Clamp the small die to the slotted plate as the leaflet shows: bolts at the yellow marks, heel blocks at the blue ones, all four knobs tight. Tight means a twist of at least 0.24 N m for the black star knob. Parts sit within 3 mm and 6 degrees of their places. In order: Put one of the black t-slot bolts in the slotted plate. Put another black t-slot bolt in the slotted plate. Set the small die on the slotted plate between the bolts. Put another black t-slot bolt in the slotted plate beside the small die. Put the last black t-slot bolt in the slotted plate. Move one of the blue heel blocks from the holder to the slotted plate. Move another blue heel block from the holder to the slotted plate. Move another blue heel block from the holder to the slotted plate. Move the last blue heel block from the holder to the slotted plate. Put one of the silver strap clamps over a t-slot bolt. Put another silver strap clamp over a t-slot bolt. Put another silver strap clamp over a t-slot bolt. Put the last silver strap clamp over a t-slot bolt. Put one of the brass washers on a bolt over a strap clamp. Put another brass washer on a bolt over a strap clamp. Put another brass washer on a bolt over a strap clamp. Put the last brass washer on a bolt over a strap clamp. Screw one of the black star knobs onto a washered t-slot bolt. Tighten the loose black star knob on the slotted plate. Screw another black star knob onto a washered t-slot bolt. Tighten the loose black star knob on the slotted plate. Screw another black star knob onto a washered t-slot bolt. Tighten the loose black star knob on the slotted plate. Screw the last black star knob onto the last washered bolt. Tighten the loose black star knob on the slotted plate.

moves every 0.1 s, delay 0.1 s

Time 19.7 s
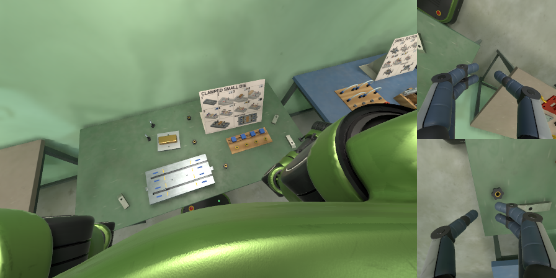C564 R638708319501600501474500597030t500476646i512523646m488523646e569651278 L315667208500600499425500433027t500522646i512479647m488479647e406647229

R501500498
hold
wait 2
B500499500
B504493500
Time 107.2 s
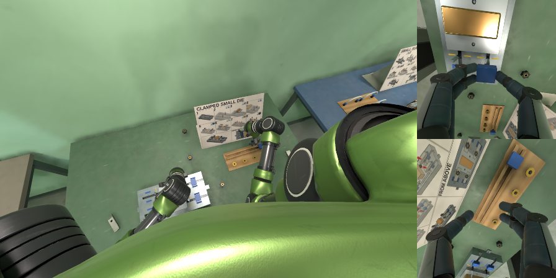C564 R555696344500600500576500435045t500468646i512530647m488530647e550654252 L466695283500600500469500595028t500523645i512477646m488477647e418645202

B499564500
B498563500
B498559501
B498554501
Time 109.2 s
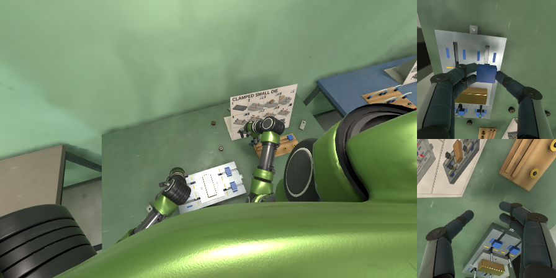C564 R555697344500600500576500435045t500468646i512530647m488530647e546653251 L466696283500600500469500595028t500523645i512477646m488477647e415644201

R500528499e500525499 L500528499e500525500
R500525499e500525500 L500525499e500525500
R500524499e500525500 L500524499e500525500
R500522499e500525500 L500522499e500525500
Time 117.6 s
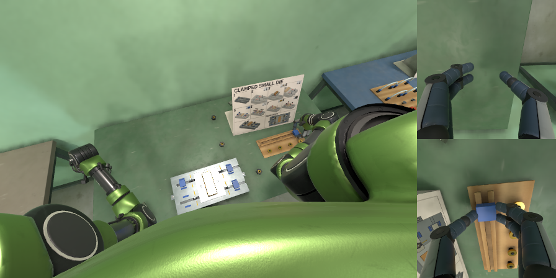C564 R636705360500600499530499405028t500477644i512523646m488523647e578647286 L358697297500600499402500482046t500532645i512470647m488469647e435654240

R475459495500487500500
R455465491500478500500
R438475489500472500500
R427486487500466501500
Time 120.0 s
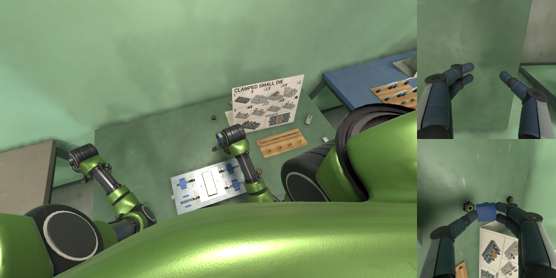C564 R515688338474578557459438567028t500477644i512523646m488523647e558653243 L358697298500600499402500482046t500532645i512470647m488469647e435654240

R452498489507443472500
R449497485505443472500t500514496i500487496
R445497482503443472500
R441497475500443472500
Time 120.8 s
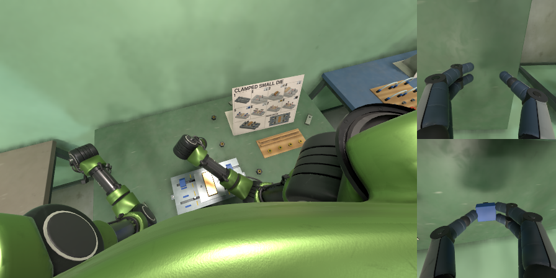C564 R476687324476595520414489451028t500477645i512522646m488522647e547655262 L359697297500600499402500482046t500532645i512470647m488469647e436654240

R469498432494456483500
R485499427495459486500
R497499424495460489500
R510499424496460492500
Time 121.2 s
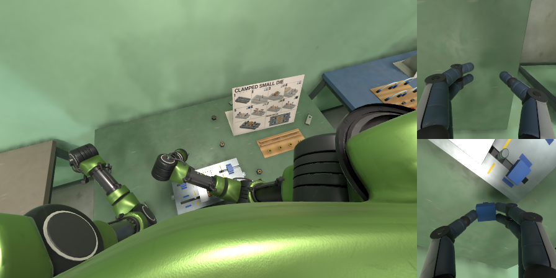C564 R464687301492600505451501413028t500477645i512522646m488522647e540654263 L359697297500600499402500482046t500532645i512470647m488469647e436654240

R518500425497459495500
R523505429498459498500
R523511435498461499500
R519518452498470500500
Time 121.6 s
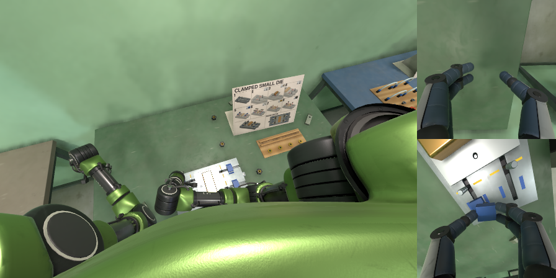C564 R467687275499600501499501400028t500477645i512522646m488522647e551655261 L359697298500600499402500482046t500532645i512470647m488469647e436654240

R512521470499480501500
R507516486499490501500
hold
hold
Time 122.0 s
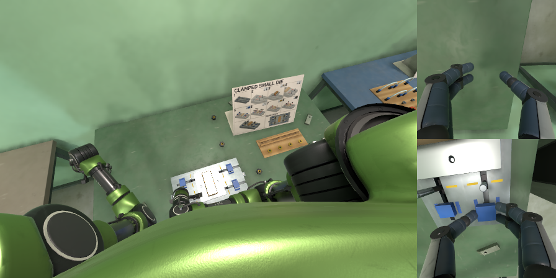C564 R472694262500600501528501404028t500477645i512522646m488522647e560654263 L358697298500600499402500482046t500532645i512470647m488469647e435654240

R501500500499500500500
hold
hold
R501499499
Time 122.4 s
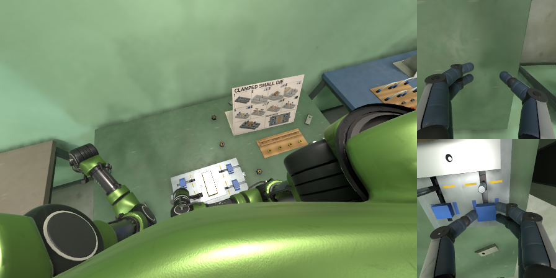C564 R472694261500600499529500404028t500477645i512522646m488522647e560654263 L359697298500600499402500482046t500532645i512470647m488469647e436654240

hold
R502499499
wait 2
R502503500500500499500
R501506500499499498500
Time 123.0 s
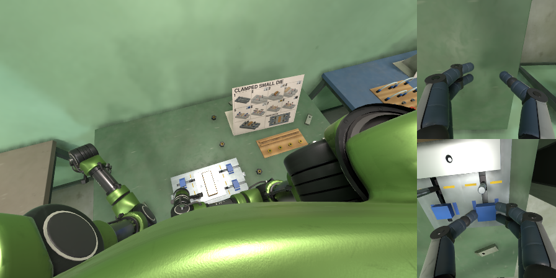C564 R472694261499600499529500404028t500477645i512522646m488522647e561654263 L359697298500600499402500482046t500532645i512470647m488469647e436654240

R501507500
R501506500
R501506499
R501507499
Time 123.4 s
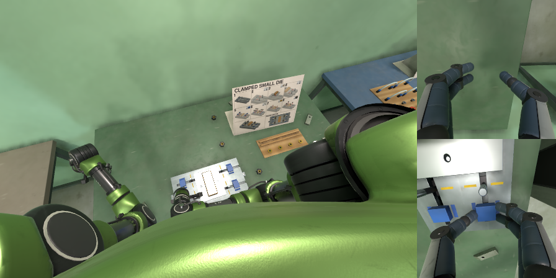C564 R472697262501600498530498405028t500477645i512522646m488522647e561654263 L359697298500600499402500482046t500532645i512470647m488469647e436654240

R501506499
R501505499
hold
hold
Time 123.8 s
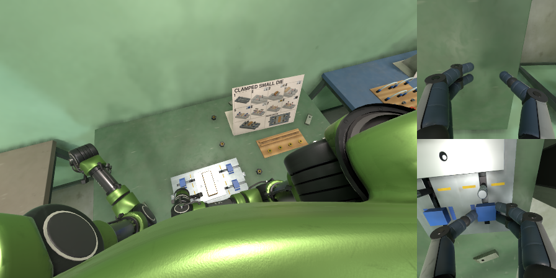C564 R472699261501600498530498405028t500477645i512522646m488522647e561654263 L359697298500600499402500482046t500532645i512470647m488469647e436654240

hold
Rt500510497i500491497m500490497
Rt500504499i500497499m500497499
Rt500499500i500501500m500501500
Rt500498500i500502500m500502500
Rt500497500i500503500m500503500
Rt500496500i500504500m500504500
Rt500494500i500506500m500506500
Rt500496500
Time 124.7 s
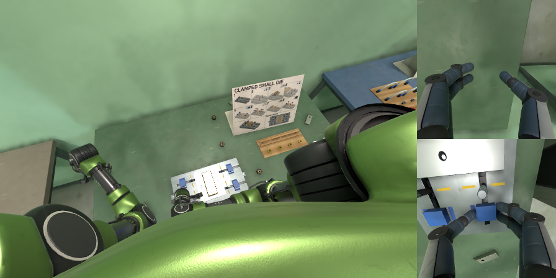C564 R472699261501600498530498405037t500472645i512526646m488526647e561654263 L359697298500600499402500482046t500532645i512470647m488469647e436654240

hold
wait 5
R501497500 L503499499
R501488499 L512498498
R502476500 L524498496500501500500
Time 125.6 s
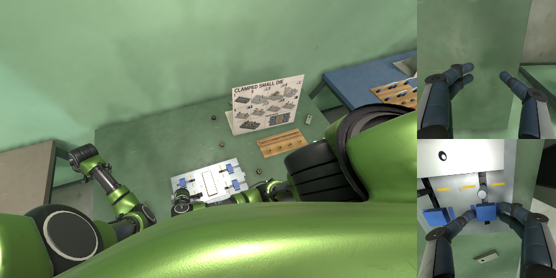C564 R472699261501600498530498405044t500469645i512530646m488530647e561654263 L359697298500600499402500482046t500532645i512470647m488469647e436654240

R506462504500501500500 L540497492
R513453511500502500500 L553496487
R526454524501507500500 L563495482500498500500
R539461537501511500500 L568495477501496500500
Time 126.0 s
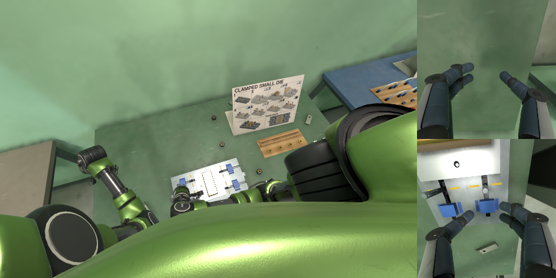C564 R474688263501600498529498404044t500469645i512530646m488530647e561654263 L370696295500600499401500483046t500532645i512470647m488469647e443655233

R548473547501516500500 L568495471500492500500
R553482552501519500500 L566495465500489500500
R555490554501521500500 L561495458500486499500
R555495555501523500500 L556495452500484499500
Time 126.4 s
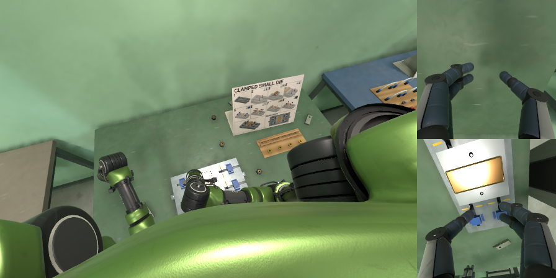C564 R488677278500600498513498401044t500469645i512530646m488530647e571652260 L394695286499600500403499475046t500532645i512470647m488469647e452653216

R554498554502525499500 L549495446500482499500
R554500554502527499500 L543496441500479499500
R554501555502528499500 L535499440500476499500
R554502555502529499500 L529503442500475499500
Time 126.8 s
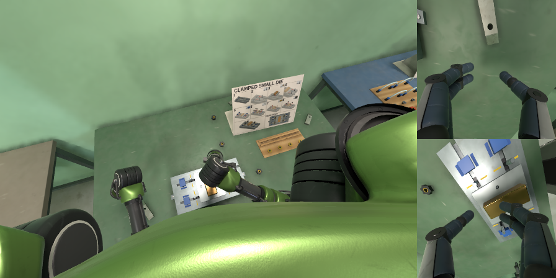C564 R507675298500600498483498401044t500469645i512531646m488530647e578649248 L412693268499600501410499456046t500532645i512470647m488469647e455646195

R552505554502529499500 L520510456500479499500
R548509550502526499500 L512515473499485499500
R537515539501519499500 L505513488499492499500
R524517526501512499500
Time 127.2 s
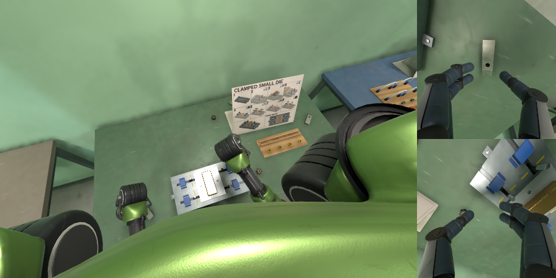C564 R526677317499600499451499413044t500469645i512531646m488530647e567650238 L420696252500600501425500434046t500532645i512470647m488469647e458637181

R512514513501506499500
hold
R502502501
hold
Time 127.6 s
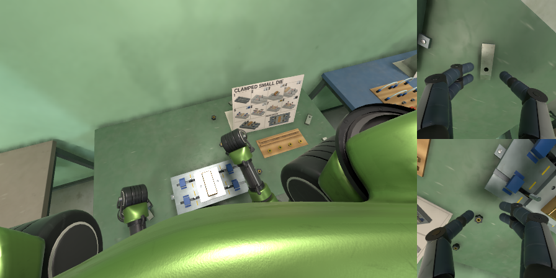C564 R532681323500600500442499419044t500469645i512531646m488530647e563651237 L420697251500600500427500432046t500532645i512470647m488469647e459637180

hold
hold
hold
R499500501 L500500501
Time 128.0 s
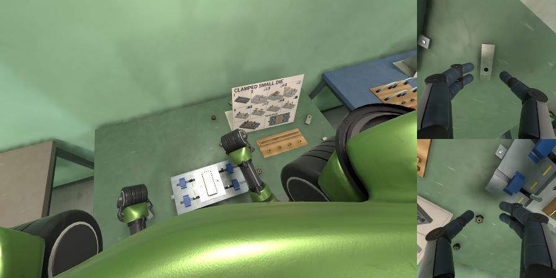C564 R532681323500600500442500419044t500469645i512531646m488530647e563651237 L420697251500600500427500432046t500532645i512470647m488469647e459637181

R499501501
L500500501
hold
hold
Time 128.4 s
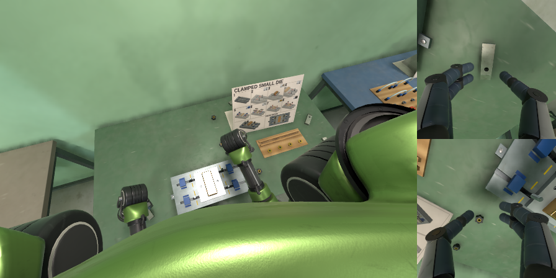C564 R532682323500600500442500419044t500469645i512531646m488530647e563651237 L420697251500600500427500432046t500532645i512470647m488469647e459637181

hold
L500508500
L500517500t500496500i500503500m500504500
L500524500m500504499
L500526500t500486496i500511497m500512497
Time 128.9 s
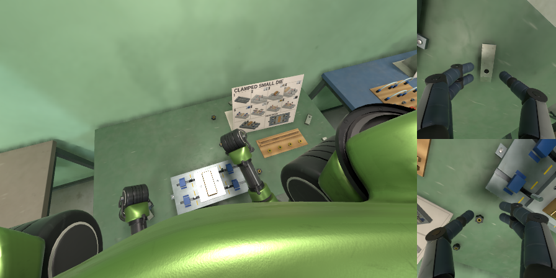C564 R532682323500600500442500419044t500469645i512531646m488530647e563651237 L420701251500600500427500432043t500531645i512471647m488470647e458637181

L499524500500499501500t500496499i500503499m500504499
L499520500t500501501i500500501m500499501
L500512500
Li500497501
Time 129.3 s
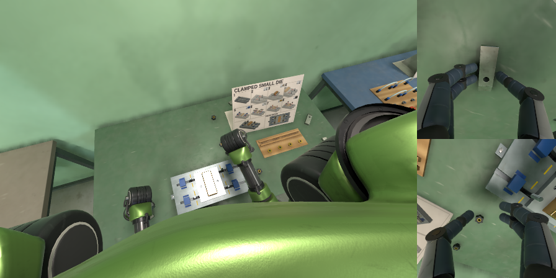C564 R532682323500600500442500419044t500469645i512531646m488530647e563651237 L420709251499600500427500431034t500526645i512475646m488475646e458638182

Lm500499500
Lt500496500i500504500m500505500
Lt500495500i500505500
Lt500494500m500505500
Lt500495500i500505500m500505500
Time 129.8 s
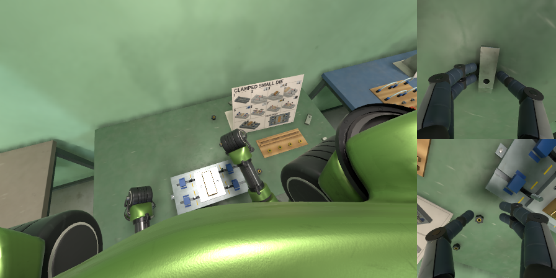C564 R532682323500600500442500419044t500469645i512531646m488530647e563651237 L420710251499600500427500431032t500525646i512476647m488476647e458638182

Lt500495500i500505500m500505500
L500501500t500499500i500505500m500505500
Lt500498499i500501499m500501499
Lt500486495i500509497m500510497
Lt500474489i500518493m500518493
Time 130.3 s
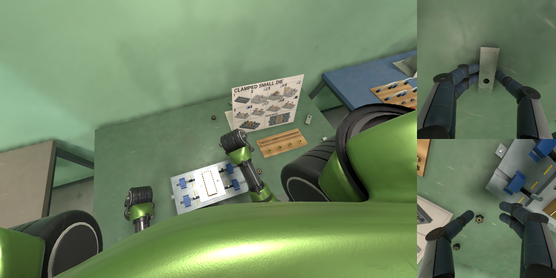C564 R532682323500600500442500419044t500469645i512531646m488530647e563651237 L420710251499600500427499431025t500523646i512480647m488480647e457638182

Lt500467483i500524490m500525489
Lt500469484
Li500525489m500526489
Lt500471485
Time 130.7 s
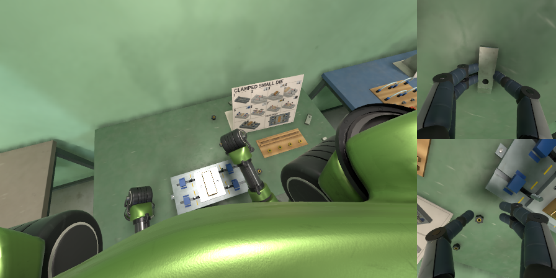C564 R532682323500600500442500419044t500469645i512531646m488530647e563651237 L420710251499600500427500431021t500519644i512480646m488480646e458638182

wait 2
L500490500
L501478502500503500500
L508466510500514500500
L516461519500527500500
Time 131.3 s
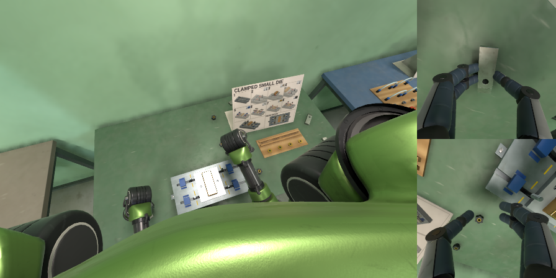C564 R532682323500600500442500419044t500469645i512531646m488530647e563651237 L420706252500600500426500433021t500519644i512480646m488480646e458638182

L526466528500540500500
L533475534500548499500
L540481537500553499500
L548482536500556499500
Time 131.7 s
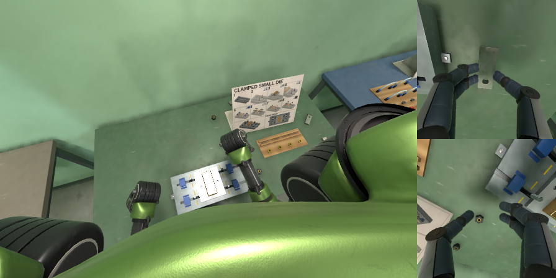C564 R532682323500600500442500419044t500469645i512531646m488530647e563651237 L430695262500600500403500475021t500519644i512480646m488480646e438638180

L556481529500558499500
L562480521500558499500
L566479510500557499500
L569479499500556499500
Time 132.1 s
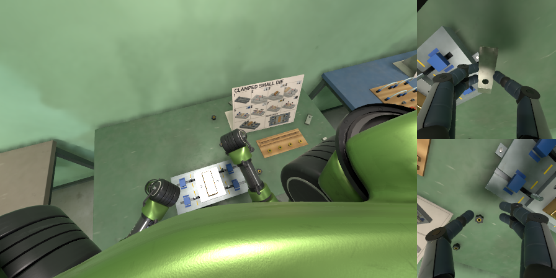C564 R532682323500600500442500419044t500469645i512531646m488530647e563651237 L452687272500600500414500551021t500519644i512480646m488480646e412642198

L568481489500553499500
L565483482500548499500
L553491481500538499500
L537501485500526499500
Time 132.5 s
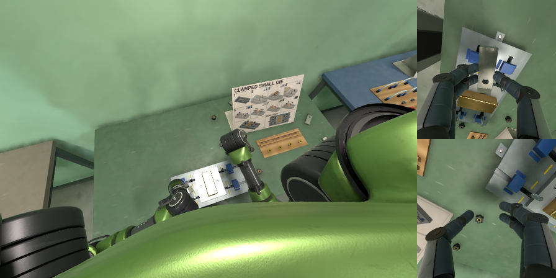C564 R532682323500600500442500419044t500469645i512531646m488530647e563651237 L473682268499600500453500588021t500519644i512480646m488480646e406645213

L521508491499515499500
L509507495
hold
hold
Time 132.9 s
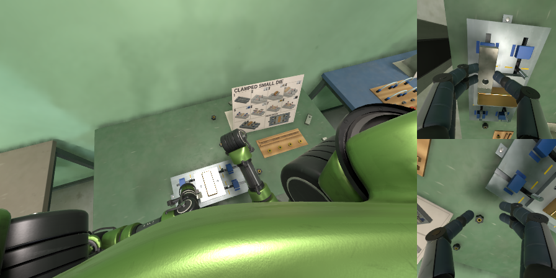C564 R532682323500600500442500419044t500469645i512531646m488530647e563651237 L480684264500600500470500596021t500519644i512480646m488480646e406646221

R500499500
hold
L500500500
L500503500498499499500
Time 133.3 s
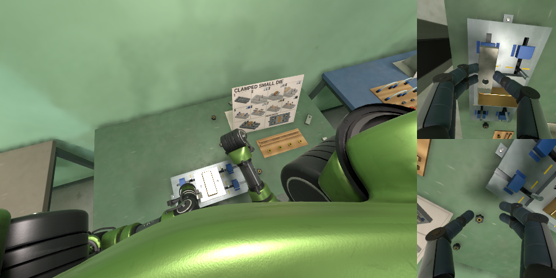C564 R532681323500600500442500419044t500469645i512531646m488530647e563651237 L480684264500600499470501595021t500519644i512480646m488480646e406646220

L499505500
L499506500
L500506499
L500506499t500472486i500526488m500527488
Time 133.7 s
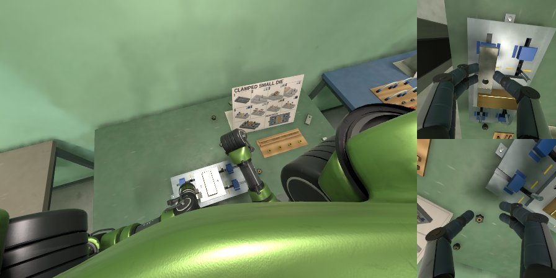C564 R532681323500600500442500419044t500469645i512531646m488530647e563651237 L480686265501600497470503595021t500519644i512480646m488480646e406646219

L501507499
L501509500
L501513500
L501517500
